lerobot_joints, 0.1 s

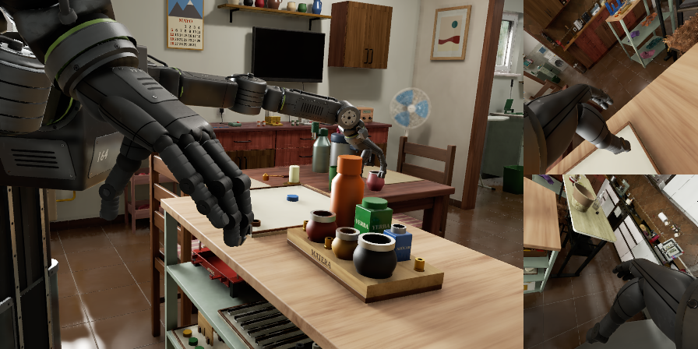R joints 71 115 -56 133 87 -64 35, 355 -423 313, 2 1 -100, 98 -18 2, 81, tips 13 -17 100, 18 95 101, 3 95 102, -10 96 99, -24 93 82. L joints 85 54 -100 36 89 -44 21, 630 595 148, 1 -3 -100, -84 -55 1, 66, tips 13 0 105, 20 -79 105, 5 -79 105, -9 -34 55, -18 -34 49. Torso joints 796. Base. Camera 458 -749 426, -11 97 -21, 99 12 4
{"right_j1.pos": 71.5, "right_j2.pos": 115.0, "right_j3.pos": -56.2, "right_j4.pos": 133.0, "right_j5.pos": 86.9, "right_j6.pos": -64.4, "right_j7.pos": 35.4, "right_grip.pos": 100, "right_thumb_x.pos": 12.6, "right_thumb_y.pos": -16.7, "right_thumb_z.pos": 99.6, "right_index_x.pos": 18.1, "right_index_y.pos": 94.8, "right_index_z.pos": 101.1, "right_middle_x.pos": 3.1, "right_middle_y.pos": 95.4, "right_middle_z.pos": 101.9, "right_ring_x.pos": -10.0, "right_ring_y.pos": 96.3, "right_ring_z.pos": 99.0, "right_little_x.pos": -23.9, "right_little_y.pos": 92.9, "right_little_z.pos": 82.3, "left_j1.pos": 85.0, "left_j2.pos": 53.6, "left_j3.pos": -99.6, "left_j4.pos": 35.8, "left_j5.pos": 88.9, "left_j6.pos": -43.9, "left_j7.pos": 20.6, "left_grip.pos": 82, "left_thumb_x.pos": 13.0, "left_thumb_y.pos": 0.3, "left_thumb_z.pos": 104.5, "left_index_x.pos": 19.9, "left_index_y.pos": -78.8, "left_index_z.pos": 105.4, "left_middle_x.pos": 5.3, "left_middle_y.pos": -78.5, "left_middle_z.pos": 105.4, "left_ring_x.pos": -8.7, "left_ring_y.pos": -33.8, "left_ring_z.pos": 55.4, "left_little_x.pos": -18.4, "left_little_y.pos": -33.6, "left_little_z.pos": 49.2, "t1.pos": 795.9, "forward.pos": 0.0, "left.pos": 0.0, "turn_left.pos": 0.0}

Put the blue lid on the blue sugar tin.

{"right_j1.pos": 71.5, "right_j2.pos": 115.0, "right_j3.pos": -56.0, "right_j4.pos": 133.0, "right_j5.pos": 87.0, "right_j6.pos": -64.6, "right_j7.pos": 35.4, "right_grip.pos": 100, "right_thumb_x.pos": 12.5, "right_thumb_y.pos": -16.9, "right_thumb_z.pos": 99.5, "right_index_x.pos": 17.9, "right_index_y.pos": 95.2, "right_index_z.pos": 100.4, "right_middle_x.pos": 3.2, "right_middle_y.pos": 96.2, "right_middle_z.pos": 102.0, "right_ring_x.pos": -9.9, "right_ring_y.pos": 95.4, "right_ring_z.pos": 98.9, "right_little_x.pos": -23.9, "right_little_y.pos": 93.0, "right_little_z.pos": 82.4, "left_j1.pos": 85.1, "left_j2.pos": 60.5, "left_j3.pos": -104.9, "left_j4.pos": 39.0, "left_j5.pos": 87.7, "left_j6.pos": -41.3, "left_j7.pos": 27.9, "left_grip.pos": 82, "left_thumb_x.pos": 13.1, "left_thumb_y.pos": 0.2, "left_thumb_z.pos": 104.5, "left_index_x.pos": 19.5, "left_index_y.pos": -78.7, "left_index_z.pos": 105.9, "left_middle_x.pos": 5.6, "left_middle_y.pos": -78.7, "left_middle_z.pos": 105.3, "left_ring_x.pos": -8.8, "left_ring_y.pos": -33.8, "left_ring_z.pos": 55.5, "left_little_x.pos": -18.1, "left_little_y.pos": -33.6, "left_little_z.pos": 49.2, "t1.pos": 795.0, "forward.pos": 0.0, "left.pos": 0.1, "turn_left.pos": 0.0}
